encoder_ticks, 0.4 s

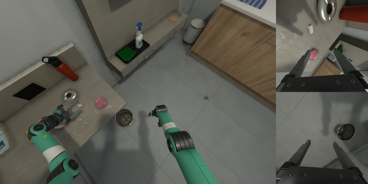R joints -9 38 14 0 -52 9, 373 -139 712, 0 0 -100, 0 100 0, 80. L joints 49 19 77 -140 75 49, 410 434 889, 69 -17 -71, 72 25 65, 80. Torso joints 349. Base. Camera 256 1 1560, 36 1 -93, 2 -100 0
1944,2478,2212,2048,1455,2152,80,2601,2262,2927,460,2904,2604,80,349,0,0,2048

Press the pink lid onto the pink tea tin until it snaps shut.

1942,2476,2213,2049,1454,2153,80,2603,2261,2929,460,2906,2602,80,349,29,-32,1936
